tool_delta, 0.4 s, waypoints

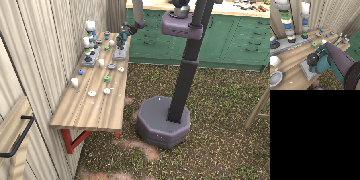R -76 694 1398, -34 91 -23, -55 0 83, 34, tips 15 12 124, 15 77 125, 6 45 62, -10 42 56, -22 41 51. Base. Camera 1625, 4 64 77, 100 -6 0

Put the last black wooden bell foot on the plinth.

R471500564500500500485t500513499i501488498m500500500r500500500l501499500
